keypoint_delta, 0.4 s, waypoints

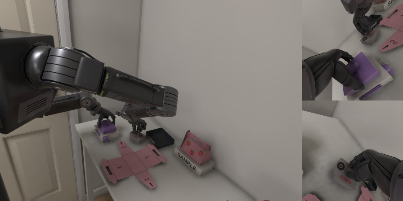R -24 586 837, 0 100 1, 59 0 81, 8, tips 13 28 104, 20 48 105, 6 49 105, -8 34 55, -18 33 49. L -201 567 861, 3 100 2, -81 4 -58, 71, tips 12 3 104, 20 -80 106, 5 -80 106, -9 -36 47, -19 -35 43. Base. Camera 639, 4 42 91, 100 -9 0

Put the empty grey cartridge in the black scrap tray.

R563465509503500508500500490t502516495i499493497m499493497r500500497l501500498 L498483499496501498508499505t500504500i500496500m500495500r500500500l501501500 B500500500
